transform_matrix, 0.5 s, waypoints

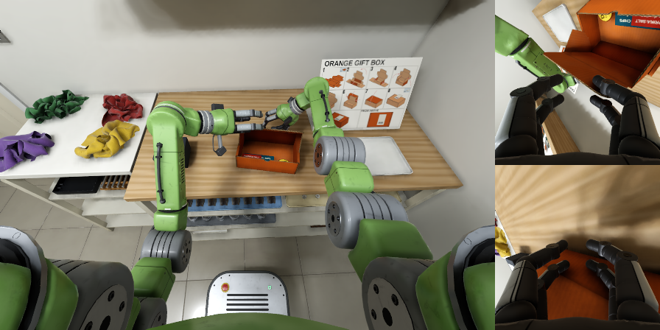R 718 -97 941, 11 57 -82, -15 -80 -58, 27, tips 19 -22 147, 18 21 146, -18 21 147, -18 -21 147. L 548 -17 1138, 43 -79 -43, 47 60 -65, 44, tips 19 30 146, 18 -30 146, -18 -30 147, -18 29 147. Base. Head 0 56. Camera 105 0 1564, 56 0 -83, 0 -100 0
right matrix: 0.983 -0.148 0.110 0.718 -0.185 -0.802 0.567 -0.097 0.004 -0.578 -0.816 0.941; gripper: 0.027; thumb: 0.019 -0.022 0.147; index: 0.018 0.021 0.146; middle: -0.018 0.021 0.147; ring: -0.018 -0.021 0.147
left matrix: -0.771 0.466 0.433 0.548 -0.079 0.604 -0.793 -0.017 -0.631 -0.646 -0.429 1.138; gripper: 0.044; thumb: 0.019 0.030 0.146; index: 0.018 -0.030 0.146; middle: -0.018 -0.030 0.147; ring: -0.018 0.029 0.147
base: 0.000 0.000 0.000
head: -0.001 0.977

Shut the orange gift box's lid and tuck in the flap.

right matrix: 0.983 -0.149 0.109 0.720 -0.185 -0.803 0.567 -0.097 0.003 -0.577 -0.816 0.940
left matrix: -0.771 0.467 0.433 0.550 -0.079 0.605 -0.793 -0.017 -0.632 -0.646 -0.429 1.137; thumb: 0.019 0.030 0.147; index: 0.018 -0.029 0.146; ring: -0.018 0.030 0.147
head: -0.003 0.977
